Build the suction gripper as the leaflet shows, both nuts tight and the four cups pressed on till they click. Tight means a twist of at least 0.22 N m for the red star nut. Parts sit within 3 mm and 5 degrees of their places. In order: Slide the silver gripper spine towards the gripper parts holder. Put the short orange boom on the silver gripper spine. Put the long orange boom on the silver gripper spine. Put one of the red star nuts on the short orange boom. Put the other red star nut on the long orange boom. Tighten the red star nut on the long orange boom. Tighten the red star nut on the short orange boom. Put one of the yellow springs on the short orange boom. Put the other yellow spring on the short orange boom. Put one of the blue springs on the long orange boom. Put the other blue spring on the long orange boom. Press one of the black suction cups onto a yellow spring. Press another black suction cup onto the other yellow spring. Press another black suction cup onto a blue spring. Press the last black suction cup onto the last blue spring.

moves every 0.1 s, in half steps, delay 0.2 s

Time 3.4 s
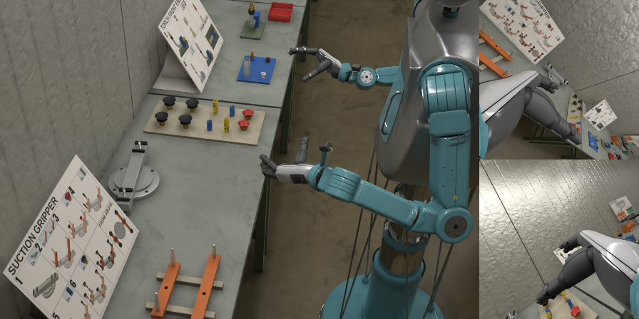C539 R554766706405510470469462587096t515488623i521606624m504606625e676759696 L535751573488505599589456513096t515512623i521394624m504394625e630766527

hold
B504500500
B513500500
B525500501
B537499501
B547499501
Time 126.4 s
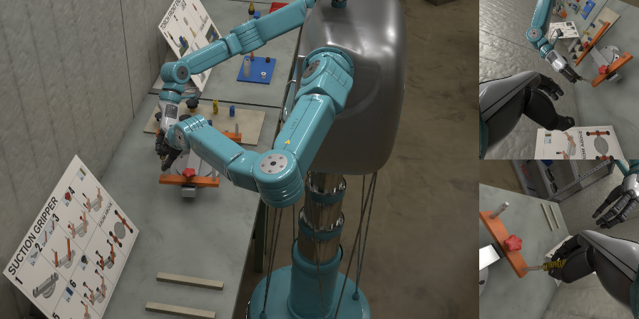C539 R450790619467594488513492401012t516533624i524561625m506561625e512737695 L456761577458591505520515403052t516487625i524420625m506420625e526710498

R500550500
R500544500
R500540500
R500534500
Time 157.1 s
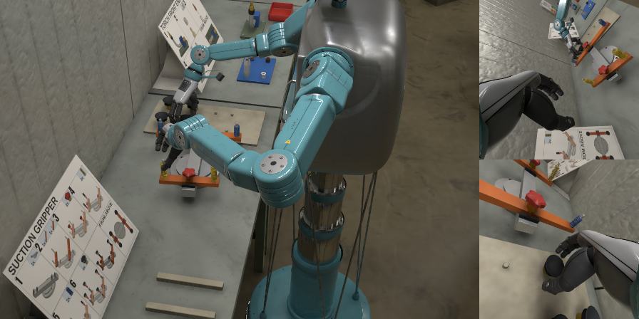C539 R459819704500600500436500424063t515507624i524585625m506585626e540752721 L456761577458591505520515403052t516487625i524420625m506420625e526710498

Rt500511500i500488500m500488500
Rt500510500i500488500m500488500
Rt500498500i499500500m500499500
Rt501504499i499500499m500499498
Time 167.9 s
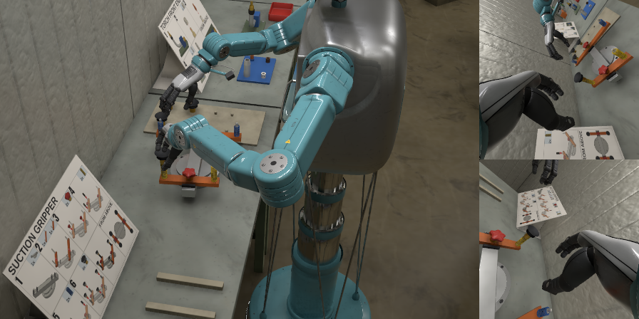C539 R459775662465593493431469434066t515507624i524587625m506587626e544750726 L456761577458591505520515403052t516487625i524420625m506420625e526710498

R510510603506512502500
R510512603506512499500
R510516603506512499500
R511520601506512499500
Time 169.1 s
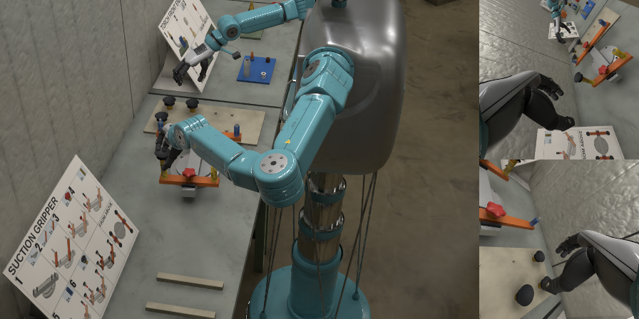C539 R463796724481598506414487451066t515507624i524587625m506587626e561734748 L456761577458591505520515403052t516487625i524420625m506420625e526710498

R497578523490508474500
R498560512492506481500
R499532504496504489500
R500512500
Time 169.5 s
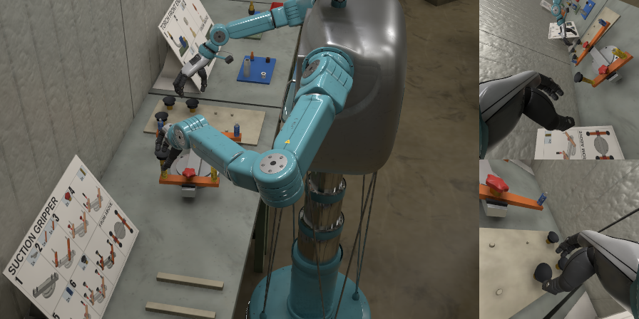C539 R464810728499600500410499456066t515507624i524587625m506587626e553739743 L456761577458591505520515403052t516487625i524420625m506420625e526710498

R500502500
hold
R499502502
R499518502
R497532503
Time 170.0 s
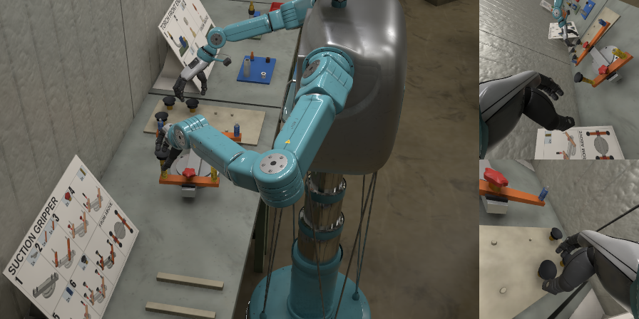C539 R464811728500600500410500457066t515507624i524587625m506587626e551739742 L456761577458591505520515403052t516487625i524420625m506420625e526710498

R499538502
R498534499
R500520500
hold
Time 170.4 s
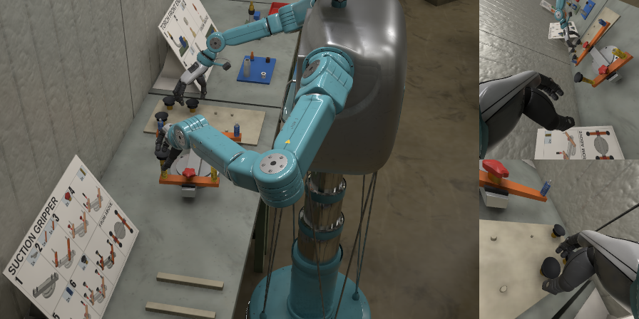C539 R463818728500600500410500457066t515507624i524587625m506587626e549742738 L456761577458591505520515403052t516487625i524420625m506420625e526710498

hold
R500500500
Rt500503500i500497500m500497500
Rt500509500i500492500m500492500
Rt500512500i500488500m500488500
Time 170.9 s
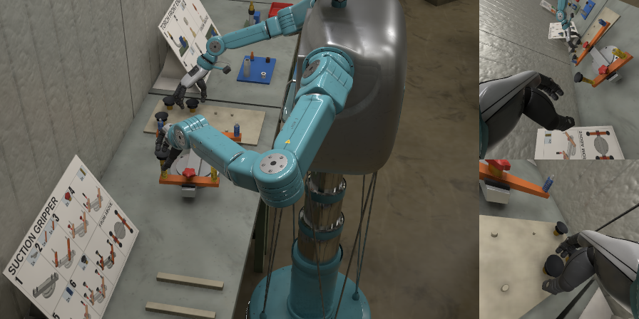C539 R463819729500600500410500457065t515507624i524587625m506587626e549743738 L456761577458591505520515403052t516487625i524420625m506420625e526710498

Rt500512500i500488500m500488500
Rt500510500i500488500m500487500
Rt500509500i500489500m500489500
Rt501501499i500499499m500500499
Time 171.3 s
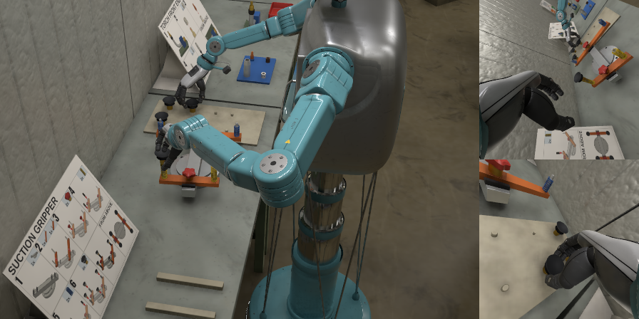C539 R463819728500600500410500457039t515518625i524573626m506572626e549743738 L456761577458591505520515403052t516487625i524420625m506420625e526710498

Rt501507498i499499499m500500498
Rt502513497i499498498m500498497
Rt501512498i499496499m500496498
R500496500t501512499i499492499m500493499
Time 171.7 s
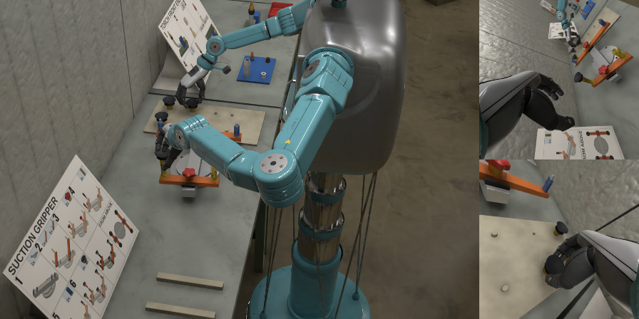C539 R463819729500600500410500457037t515520624i524573625m506573625e549743738 L456761577458591505520515403052t516487625i524420625m506420625e526710498

R500476500502498501500
R501452498503496505500t500511498
R505428491507494513500e531466541
R508414481508490519500
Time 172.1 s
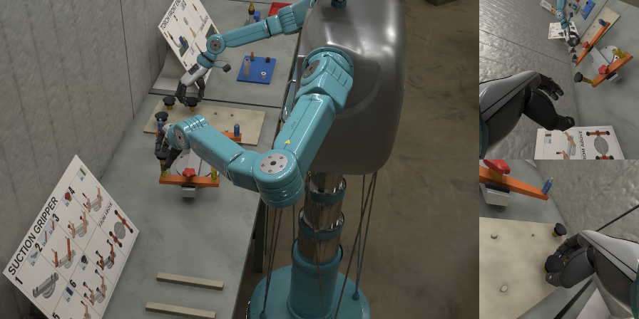C539 R463814728498600501410499456035t515521624i523571625m506571625e551741740 L456761577458591505520515403052t516487625i524420625m506420625e526710498

R512408463508486522500
R511408448508486522500
R517418431506486521500
R518428417503484518500t501512498i500493499m500493499
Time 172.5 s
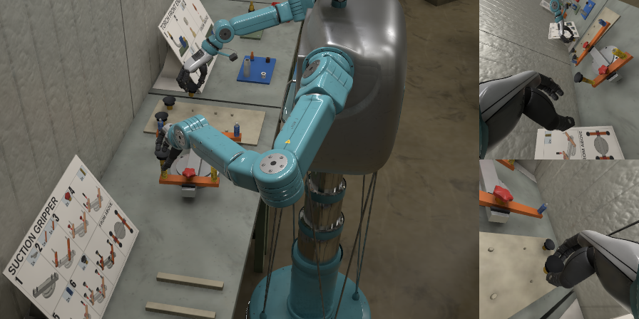C539 R465793720480598507416487447033t515522624i523571625m506570625e560733749 L456761577458591505520515403052t516487625i524420625m506420625e526710498

R521442407502484514500
R521452401500484510500
R520462398497484507500
R519470397495484503500
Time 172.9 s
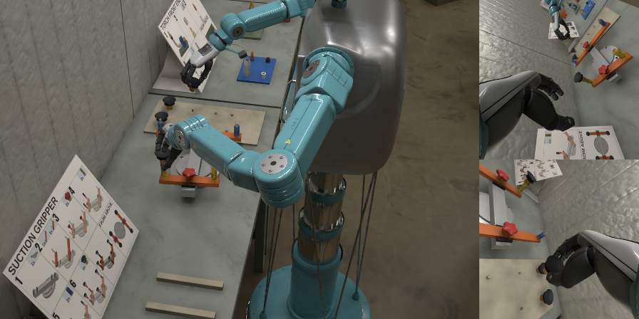C539 R469782702471595506424481438032t515523624i524570625m507569626e563732750 L456761577458591505520515403052t516487625i524420625m506420625e526710498

R520476395494484501500
R521480394496484499500
R523484392496484499500
R521488391494484498500
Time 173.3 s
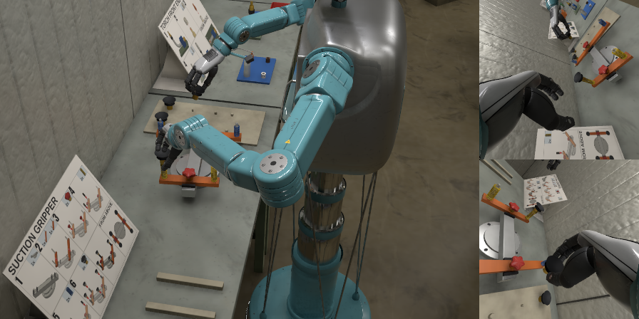C539 R473776680469595499431477431031t515523624i524569625m507569626e559739744 L456761577458591505520515403052t516487625i524420625m506420625e526710498

R520492393493484497500
R520494393494484495500
R518496391496486492500
R519500390500486487500
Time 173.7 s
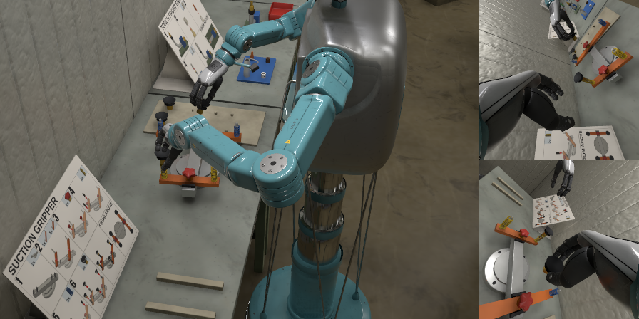C539 R479774654473596491440476424031t515523624i524569625m507569626e551747734 L456761577458591505520515403052t516487625i524420625m506420625e526710498

R518504391504484483500
R518508391506484479500
R518516391509486479500
R517522396510486478500
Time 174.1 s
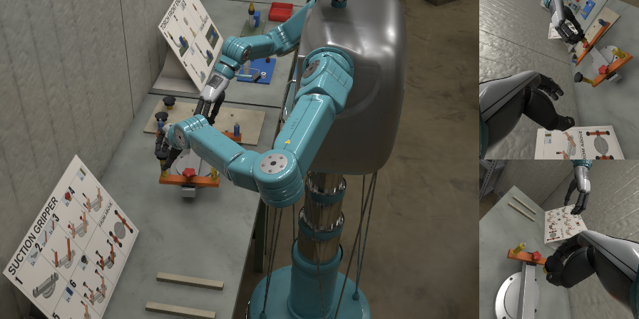C539 R483776631486599493446486417031t515523624i524569625m507569626e538753717 L456761577458591505520515403052t516487625i524420625m506420625e526710498

R512530418511488480500
R507536444510490485500
R504526473506494492500
hold
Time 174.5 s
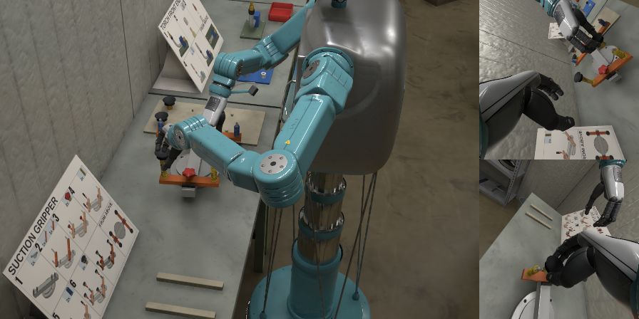C539 R486782616499600500452499412031t515523624i524569625m507569626e528753700 L456761577458591505520515403052t516487625i524420625m506420625e526710498

hold
hold
R498508499
R498518499
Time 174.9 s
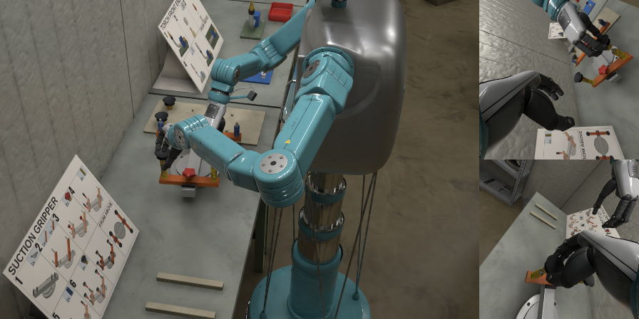C539 R487783615500600501453500412033t515521624i524570626m507570626e528753699 L456761577458591505520515403052t516487625i524420625m506420625e526710498

R498522499
R498518499
R500514500
R500510500
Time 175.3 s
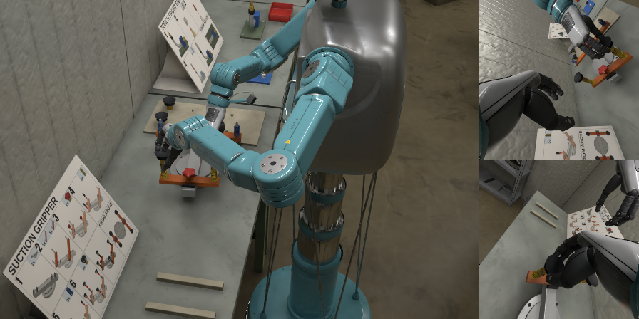C539 R486787615500600500453500412036t515520625i524571626m507571626e529754698 L456761577458591505520515403052t516487625i524420625m506420625e526710498

R502510501
hold
hold
hold
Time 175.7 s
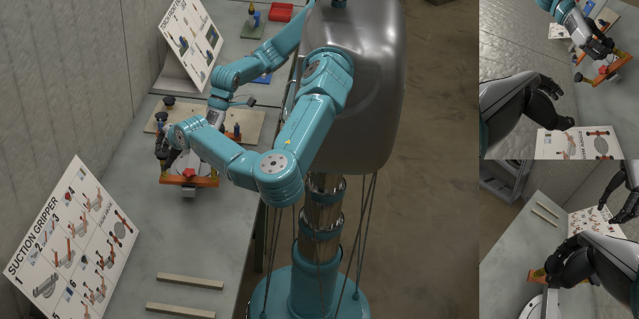C539 R487788615500600501453500412036t515519625i525571626m507571626e530755699 L456761577458591505520515403052t516487625i524420625m506420625e526710498

R498502499t501508499i499496500m500496499
R498504499t500501500i500499500m500499500
R500506500t500499500i500501500m500501500
Rt500499500i500502500m500502500
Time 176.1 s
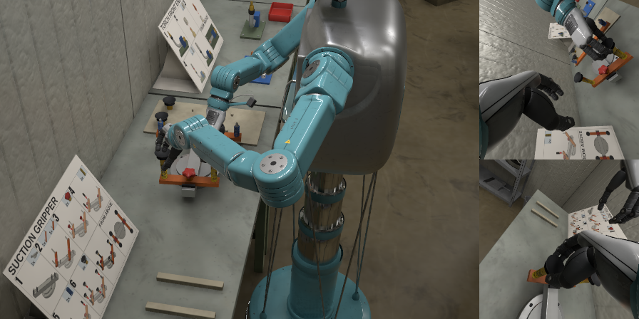C539 R486789615500600500453500412038t515518625i525571626m507571626e530755698 L456761577458591505520515403052t516487625i524420625m506420625e526710498

R500504500t500499500i500503500m500503500
Rt500498500i500503500m500503500
Rt500493499i500508499m500509499
R500496500t500492499i499509499m500510499
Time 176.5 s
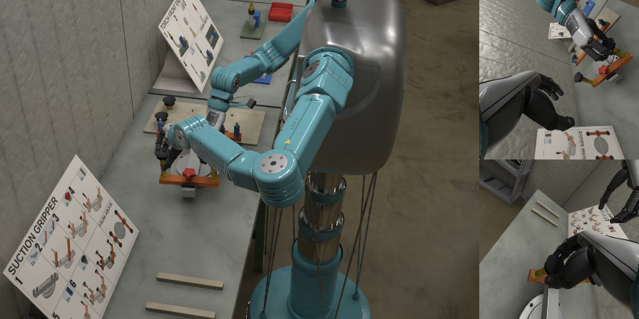C539 R486789615500600500453500412044t515516625i525575626m507574626e530755698 L456761577458591505520515403052t516487625i524420625m506420625e526710498

R500482500t500494500
R500470503t500499500
R507472511
R514482524m500499500
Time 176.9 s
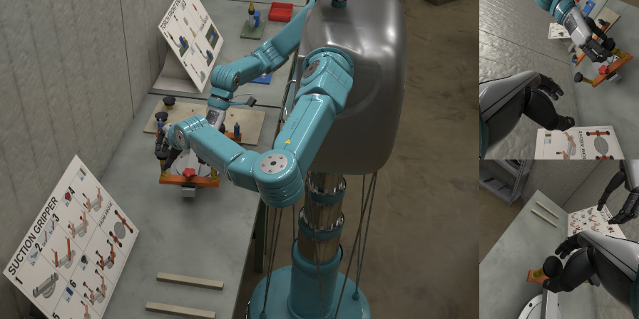C539 R486786615499600500453500412059t515509624i524583625m507583626e529754699 L456761577458591505520515403052t516487625i524420625m506420625e526710498

R519490533498500499500m500499500
R521498538
R514506527
R508512512
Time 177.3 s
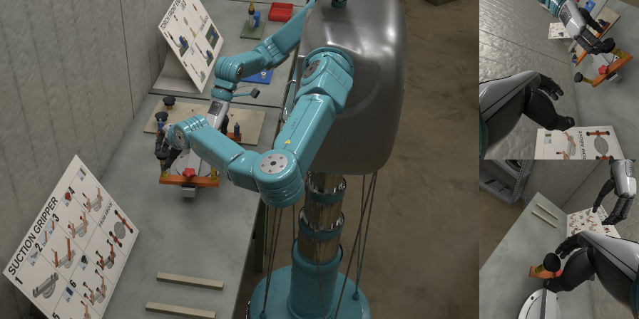C539 R490784622500600500453500412058t515510624i524583625m507583626e532754705 L456761577458591505520515403052t516487625i524420625m506420625e526710498

R503516505
R502518504
R502518504
R503522505
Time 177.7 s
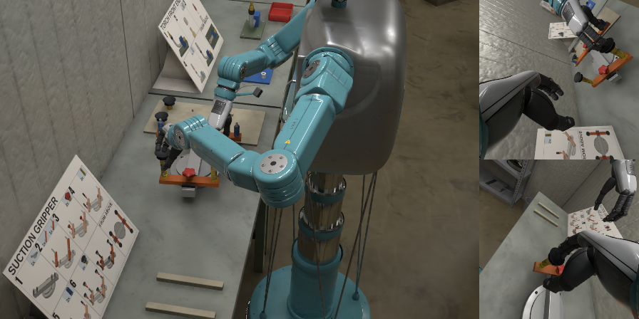C539 R491786623499600499453498412057t515510624i524583625m507582625e534755707 L457761577458591505520515403052t516487625i524420625m506420625e526710498

R502526507m500501501
R502530507i500499501
hold
hold
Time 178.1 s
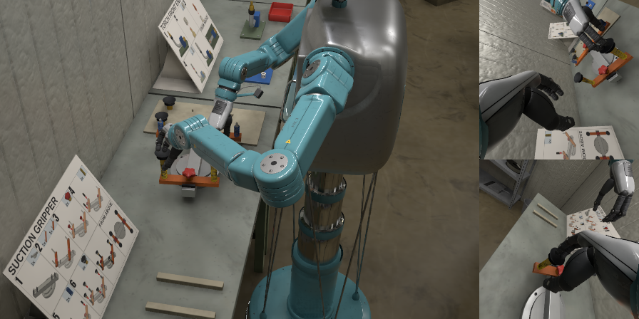C539 R491786623498600496453496412057t515510624i524583625m507582624e535755708 L457761577458591505520515403052t516487625i524420625m506420625e526710498

hold
R500514503t500498500i500502500m499504501
R499502502t500496500i500505500m499507501
R498488499m499507501
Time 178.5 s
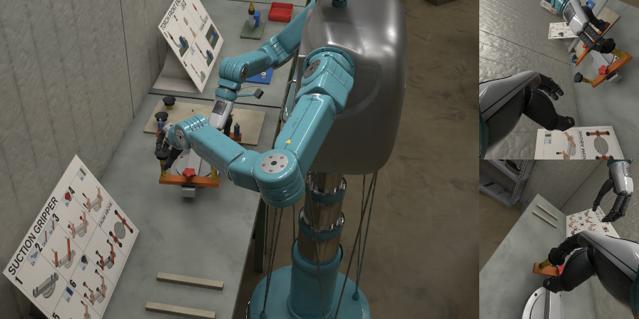C539 R491786623498600496453496412058t515510624i524584625m507583625e535755708 L457761577458591505520515403052t516487625i524420625m506420625e526710498

R496474499504502498500i500504500m500507501
R491464511498506506500i500501500m500501500
R486464527493512512500i500499500m501498500
R474470551488516518500i500499500
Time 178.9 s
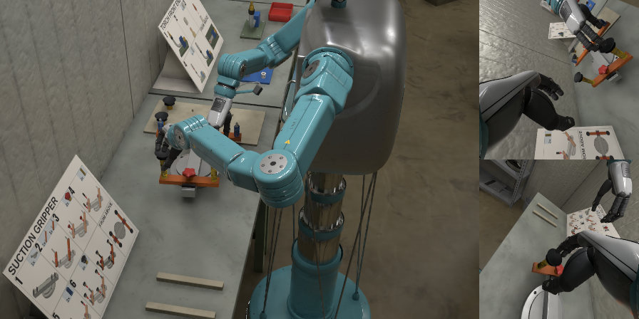C539 R490780624497600497450496413067t515507624i524588625m506590626e533754708 L456761577458591505520515403052t516487625i524420625m506420625e526710498

R463478568486520524500
R456486580486524527500
R455490584489526527500
R451496589492526522500
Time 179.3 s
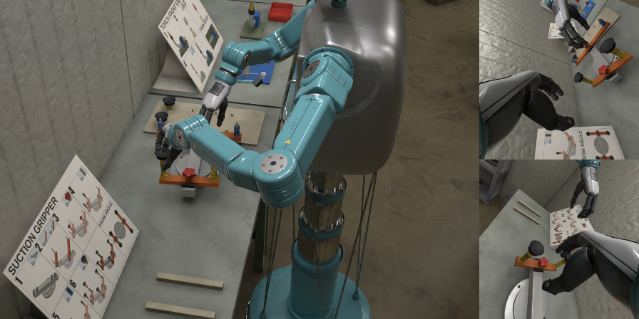C539 R481776639478597489439478424066t515506624i524587625m507588626e542754719 L456761577458591505520515403052t516487625i524420625m506420625e526710498

R447500591495526519500
R443502593497528513500
R444506591498528509500
R443510590499528504500
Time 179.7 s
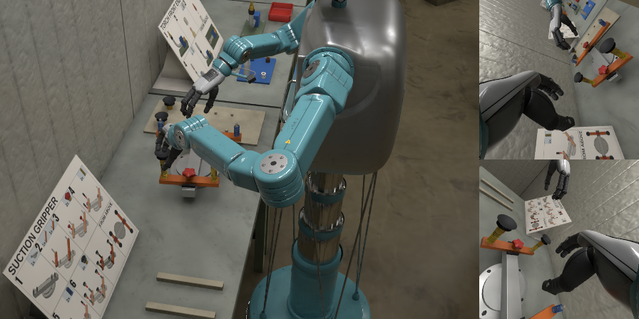C539 R470775656466593490430468436066t515506624i524587625m507588626e551752729 L456761577458591505520515403052t516487625i524420625m506420625e526710498

R443512590500526500500
R443516590500526500500
R443520590499528502500
R444528589498528499500
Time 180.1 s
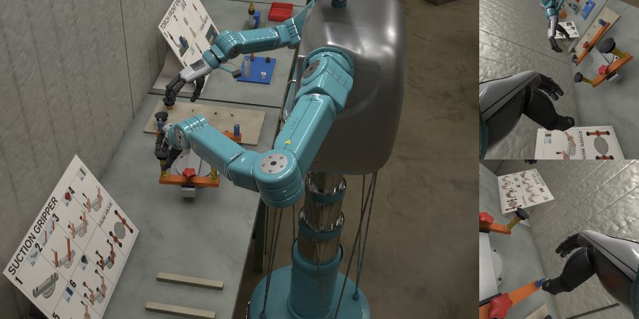C539 R456778677463593497419466453066t515506624i524587625m507588626e552750732 L456761577458591505520515403052t516487625i524420625m506420625e526710498

R445534587497528495500
R446542583496526489500
R450552578495526483500
R455562569495526478500
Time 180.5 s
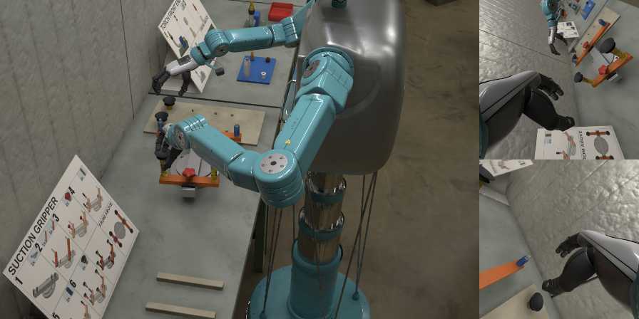C539 R446785694467594501410469468066t515506624i524587625m507588626e549749731 L456761577458591505520515403052t516487625i524420625m506420625e526710498

R460570555496526473500
R469576542494524472500
R479578526494522472500
R489570514494518475500
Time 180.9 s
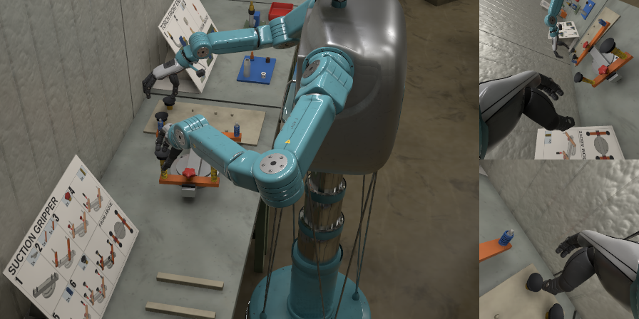C539 R438800706486599502402486487066t515506624i524587625m507588626e538748725 L456761577458591505520515403052t516487625i524420625m506420625e526710498

R493554505498512480500
R496530502499508489500
hold
hold
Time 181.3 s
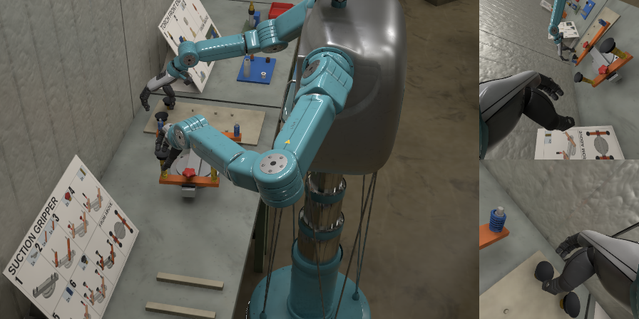C539 R437812708501600500400501497066t515506624i524587625m507588626e530747717 L456761577458591505520515403052t516487625i524420625m506420625e526710498

hold
R507516498502498501500
R511532496
R508536496502498501500
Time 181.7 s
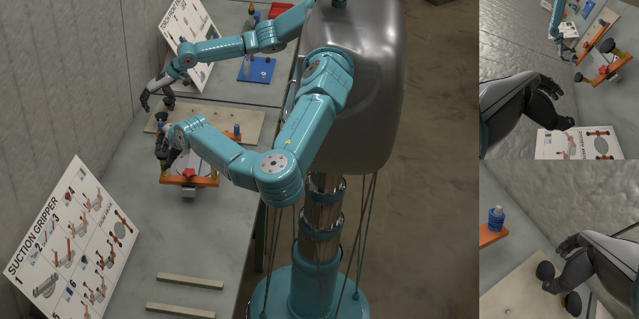C539 R437813708500600500400500497066t515506624i524587625m507588626e531748717 L456761577458591505520515403052t516487625i524420625m506420625e526710498

R503530500
R500520500
hold
hold
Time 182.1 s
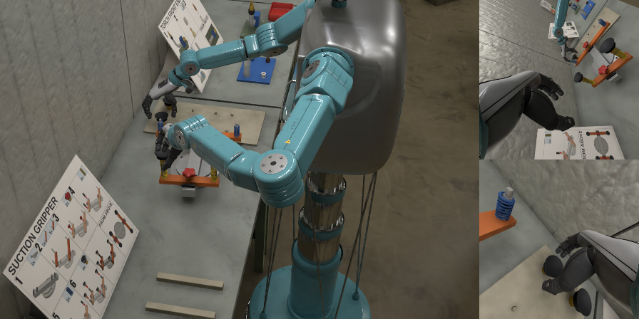C539 R438819708500600500400500496066t515506624i524587625m507588626e531749715 L456761577458591505520515403052t516487625i524420625m506420625e526710498

hold
Rt500506500i500494500m500494500
Rt500512500i500489500m500489500
Rt500512500i500488500m500488500
Rt500511500i500488500m500487499
Rt500510500i500488500m500487499
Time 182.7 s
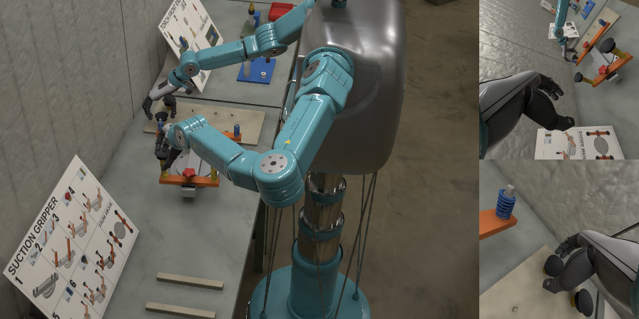C539 R438819708500600500400500496047t515516624i524577625m507578626e530749715 L456761577458591505520515403052t516487625i524420625m506420625e526710498

Rt500499500i500499500m500499500
Rt501504499i500500499m499500499
Rt501510498i499499499m499499499
Rt501513498i499496499m500496498
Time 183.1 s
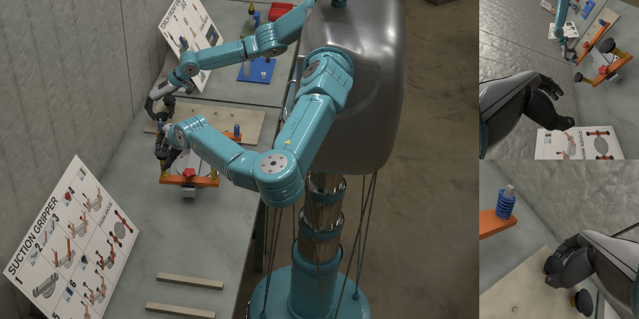C539 R438819708500600500400500496040t515517625i524572626m507572626e530749715 L456761577458591505520515403052t516487625i524420625m506420625e526710498

Rt501511498i499495499m500495498
R500488500t500511498i499492499m500492498
R501468498500500503500
R503444497502500510500t500511498
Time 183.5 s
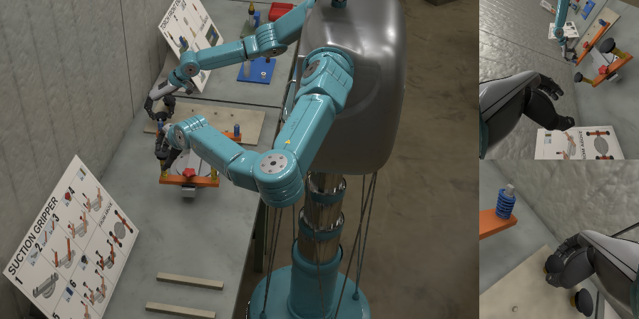C539 R438819708500600500400500496036t516521624i524573625m506572625e531749715 L456761577458591505520515403052t516487625i524420625m506420625e526710498

R505422494502500517500m500494499
R505410484502500517500
R504406470501500511500t501512498i500493499m500494499
R505412450501500506500e504494511
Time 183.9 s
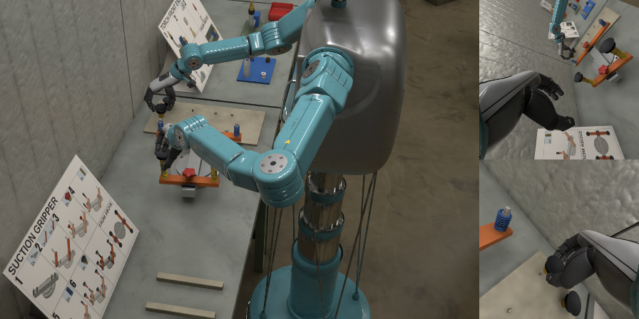C539 R438803706490599502401490496034t515521624i523570625m506570625e538750722 L456761577458591505520515403052t516487625i524420625m506420625e526710498

R507426431499500502500e491496498
R507446415498500496500
R507466403496500489500
R504488408497500485500
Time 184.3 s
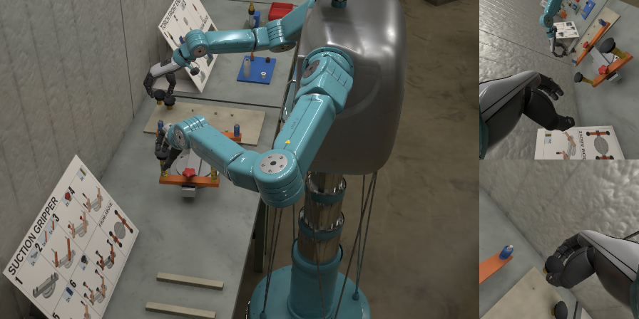C539 R440787692488599501401488497032t515522624i524569625m507569625e536750721 L456761577458591505520515403052t516487625i524420625m506420625e526710498

R503506426499500482500
R502512453501500486500
R500506477
hold
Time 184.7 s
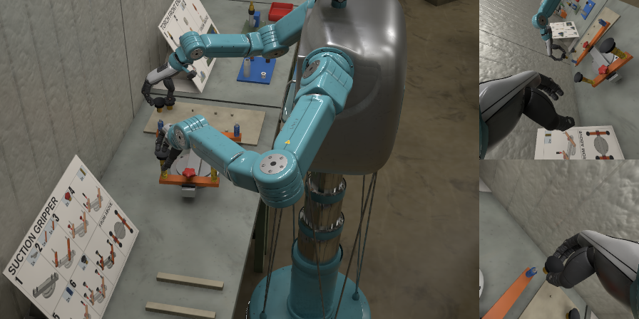C539 R441787677498600501400498497032t515522624i524569625m507569625e529750712 L456761577458591505520515403052t516487625i524420625m506420625e526710498

hold
hold
R497510503
R495518503
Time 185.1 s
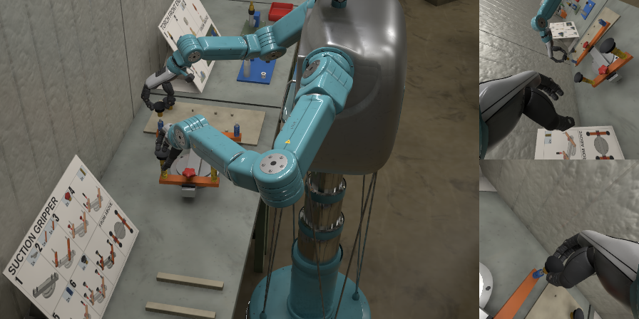C539 R441787676499600501400499497032t515522624i524569625m507569625e529750711 L456761577458591505520515403052t516487625i524420625m506420625e526710498

R496522502t501513498i499493499m500494499
R498520499
R500516500
R500512500
